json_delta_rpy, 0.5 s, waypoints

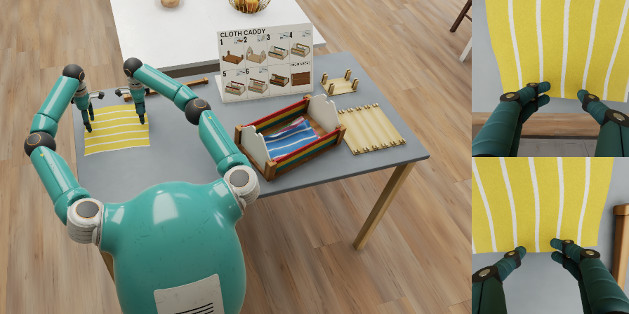R 652 13 904, 5 1 -100, 100 -5 4, 39, tips 0 -48 147, 12 8 147, -12 9 147. L 665 217 900, 3 -1 -100, -100 6 -3, 42, tips 0 51 146, 12 -8 146, -12 -8 147. Base. Camera -595 50 2090, 60 -22 -77, -29 -95 5

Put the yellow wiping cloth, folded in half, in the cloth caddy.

{"right": {"position": {"x": 0.0, "y": 1.6, "z": -9.0}, "rotation": {"roll": 0.2, "pitch": 0.7, "yaw": -0.4}, "grip": 0.33, "thumb": {"thumb_x": 0.0, "thumb_y": -3.7, "thumb_z": -0.8}, "index": {"index_x": 0.0, "index_y": -0.1, "index_z": 0.0}, "middle": {"middle_x": 0.0, "middle_y": -0.1, "middle_z": 0.0}}, "left": {"position": {"x": 0.3, "y": 0.2, "z": -8.6}, "rotation": {"roll": -0.1, "pitch": -0.1, "yaw": -0.1}, "grip": 0.33, "thumb": {"thumb_x": 0.0, "thumb_y": 0.3, "thumb_z": 0.0}, "index": {"index_x": 0.0, "index_y": 0.1, "index_z": 0.0}, "middle": {"middle_x": 0.0, "middle_y": 0.1, "middle_z": 0.0}}, "base": {"forward": 0.1, "left": 0.1, "turn_left": 0.0}}
